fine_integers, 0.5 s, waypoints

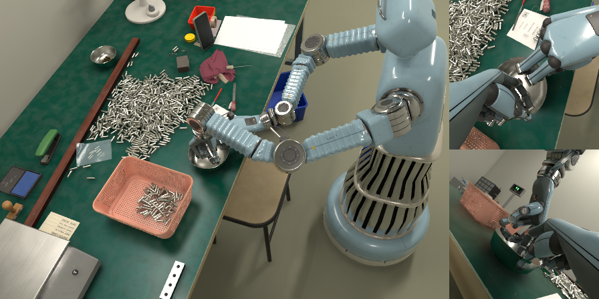R 620 250 804, 41 27 -87, 73 48 49, 0, tips 16 77 124, 25 92 125, 6 95 125, -10 64 58, -22 63 51. L 627 332 827, -53 40 -75, -60 45 67, 4, tips 16 -76 126, 25 -97 127, 7 -97 127, -9 -61 61, -21 -61 53. Camera 213 1018 1996, 28 -51 -81, -93 -35 -10
62047,25042,80353,13383,24929,6432,0,1630,7699,12392,2484,9196,12548,635,9500,12481,-1011,6432,5764,-2170,6271,5086,62742,33207,82651,11993,-23863,-9102,435,1590,-7592,12641,2548,-9694,12731,681,-9660,12690,-907,-6119,6078,-2147,-6130,5251

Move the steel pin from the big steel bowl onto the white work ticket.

61933,25118,80408,13404,24920,6432,0,1629,7799,12292,2484,8996,12448,635,9000,12281,-1060,6494,5760,-2083,6266,5052,65269,34310,86657,12537,-24740,-7532,0,1621,-7963,12446,2548,-9494,12731,657,-9364,12603,-956,-6442,5811,-2147,-6230,5051
